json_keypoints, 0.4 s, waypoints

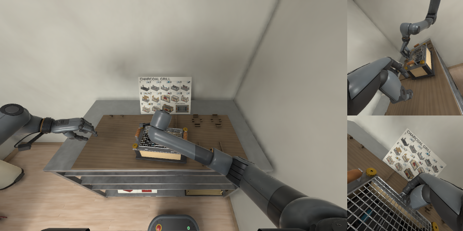R 569 69 159, 5 0 -100, 100 2 5, 0, tips 17 50 120, 24 58 124, 6 54 122, -14 58 120. L 454 402 231, 14 -29 -95, -39 86 -32, 20, tips 17 -21 123, 26 -71 125, 6 -44 74, -13 -41 67. Base. Head 0 45. Camera 132 0 695, 71 0 -71, 0 -100 0
{"right": {"points": [562.6, 69.3, 279.0, 558.7, 69.1, 158.7, 578.6, 69.5, 159.7], "thumb": [17.1, 49.9, 119.9], "index": [24.5, 57.6, 123.7], "middle": [5.6, 54.3, 122.4], "ring": [-13.6, 58.2, 120.3]}, "left": {"points": [438.0, 437.1, 344.9, 446.7, 419.7, 224.8, 462.2, 385.3, 237.5], "thumb": [17.3, -21.2, 123.2], "index": [25.8, -71.5, 124.5], "middle": [5.6, -43.6, 74.3], "ring": [-13.1, -40.5, 66.7]}, "base": [0.0, 0.0, 0.000], "head": [0.001, 0.787]}

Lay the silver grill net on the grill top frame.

{"right": {"points": [563.1, 70.6, 267.5, 558.8, 70.3, 147.2, 578.8, 70.7, 148.2], "thumb": [21.5, 70.4, 108.3], "index": [23.5, 41.6, 116.8], "middle": [5.6, 48.9, 119.6], "ring": [-13.6, 54.4, 118.6]}, "left": {"points": [437.4, 437.0, 345.1, 446.0, 419.8, 224.9, 461.8, 384.8, 237.9], "thumb": [17.3, -21.1, 123.2], "index": [25.8, -71.9, 124.6], "middle": [5.6, -43.6, 74.4], "ring": [-13.3, -40.6, 66.0]}, "base": [0.1, 0.0, -0.001], "head": [0.002, 0.789]}
